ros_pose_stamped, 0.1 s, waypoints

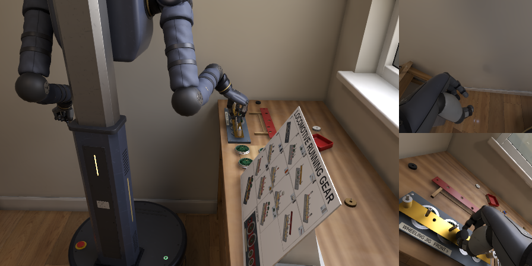R 228 -445 809, 1 -2 -100, 15 -99 2, 9, tips 16 29 124, 15 62 125, 7 45 63, -10 43 56, -22 42 51. L 204 317 706, 0 0 -100, -70 -72 0, 10, tips 15 -29 124, 15 -64 126, 6 -44 74, -10 -40 66, -22 -39 59. Base. Camera -1017 -492 1418, 86 14 -49, 17 -99 1
right_pose: {position: {x: 0.2277, y: -0.4452, z: 0.8090}, orientation: {x: 0.997, y: 0.075, z: 0.003, w: 0.008}}
right_gripper: {position: 0.0092}
right_thumb: {thumb_x: 0.0157, thumb_y: 0.0293, thumb_z: 0.1240}
right_index: {index_x: 0.0155, index_y: 0.0624, index_z: 0.1254}
right_middle: {middle_x: 0.0069, middle_y: 0.0446, middle_z: 0.0629}
right_ring: {ring_x: -0.0100, ring_y: 0.0425, ring_z: 0.0558}
right_little: {little_x: -0.0219, little_y: 0.0421, little_z: 0.0509}
left_pose: {position: {x: 0.2038, y: 0.3170, z: 0.7064}, orientation: {x: 0.926, y: -0.377, z: 0.000, w: 0.002}}
left_gripper: {position: 0.0100}
left_thumb: {thumb_x: 0.0148, thumb_y: -0.0290, thumb_z: 0.1242}
left_index: {index_x: 0.0150, index_y: -0.0642, index_z: 0.1256}
left_middle: {middle_x: 0.0060, middle_y: -0.0437, middle_z: 0.0745}
left_ring: {ring_x: -0.0100, ring_y: -0.0403, ring_z: 0.0660}
left_little: {little_x: -0.0216, little_y: -0.0388, little_z: 0.0595}
base: {forward: 0.0000, left: 0.0000, turn_left: 0.000}

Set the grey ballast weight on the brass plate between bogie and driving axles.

right_pose: {position: {x: 0.2276, y: -0.4454, z: 0.8061}, orientation: {x: 0.997, y: 0.072, z: 0.003, w: 0.003}}
right_gripper: {position: 0.0000}
right_thumb: {thumb_x: 0.0172, thumb_y: 0.0422, thumb_z: 0.1204}
right_index: {index_x: 0.0172, index_y: 0.0502, index_z: 0.1217}
right_middle: {middle_x: 0.0069, middle_y: 0.0446, middle_z: 0.0628}
right_ring: {ring_x: -0.0104, ring_y: 0.0420, ring_z: 0.0564}
right_little: {little_x: -0.0216, little_y: 0.0421, little_z: 0.0508}
left_pose: {position: {x: 0.2036, y: 0.3170, z: 0.7066}, orientation: {x: 0.925, y: -0.381, z: 0.000, w: 0.002}}
left_thumb: {thumb_x: 0.0148, thumb_y: -0.0285, thumb_z: 0.1242}
left_index: {index_x: 0.0152, index_y: -0.0639, index_z: 0.1247}
left_middle: {middle_x: 0.0059, middle_y: -0.0435, middle_z: 0.0727}
left_ring: {ring_x: -0.0100, ring_y: -0.0403, ring_z: 0.0661}
left_little: {little_x: -0.0213, little_y: -0.0391, little_z: 0.0590}
base: {forward: -0.0001, left: 0.0000, turn_left: 0.000}
